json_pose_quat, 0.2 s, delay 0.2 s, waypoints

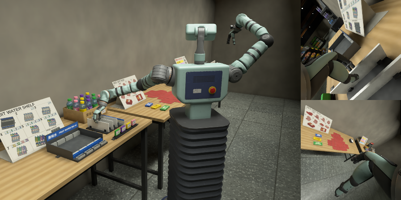R 382 -411 611, 0 0 -100, 100 0 0, 81, tips 13 -10 103, 18 89 104, 3 90 105. L 303 641 68, 0 0 -100, 77 -64 0, 18, tips 13 -24 105, 18 -55 105, 4 -55 105. Base. Camera -1418 581 759, 94 -18 -30, -19 -98 0
{"right": {"position": [0.382, -0.411, 0.611], "rotation": [0.000, -0.707, -0.707, -0.002], "gripper": 0.081, "thumb": [0.013, -0.010, 0.103], "index": [0.018, 0.089, 0.104], "middle": [0.003, 0.090, 0.105]}, "left": {"position": [0.303, 0.641, 0.068], "rotation": [0.000, 0.905, 0.425, -0.002], "gripper": 0.018, "thumb": [0.013, -0.024, 0.105], "index": [0.018, -0.055, 0.105], "middle": [0.004, -0.055, 0.105]}, "base": [0.000, 0.000, 0.000]}

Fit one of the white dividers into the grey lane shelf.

{"right": {"rotation": [0.001, -0.707, -0.707, 0.000]}, "left": {"position": [0.303, 0.641, 0.054], "rotation": [0.001, 0.905, 0.425, -0.001], "gripper": 0.005, "thumb": [0.013, -0.032, 0.105], "index": [0.018, -0.049, 0.105], "middle": [0.004, -0.048, 0.105]}, "base": [0.000, 0.000, -0.001]}
